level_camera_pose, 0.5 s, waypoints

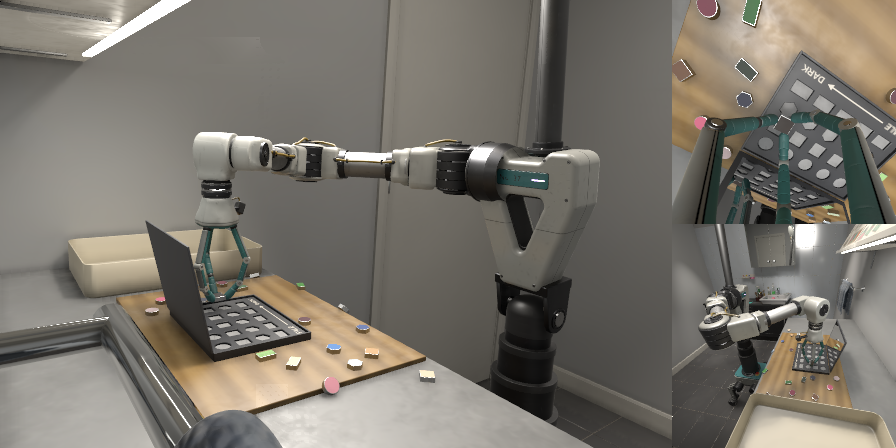R -230 337 978, 1 100 0, 61 -1 -79, 23, tips 0 -16 199, 16 9 199, -16 9 199. Base. Camera 1228, 1 18 98, 100 -4 0
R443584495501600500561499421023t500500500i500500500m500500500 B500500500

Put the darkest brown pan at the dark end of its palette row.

R438586492500600500557500418008t500501499i490499497m510498497
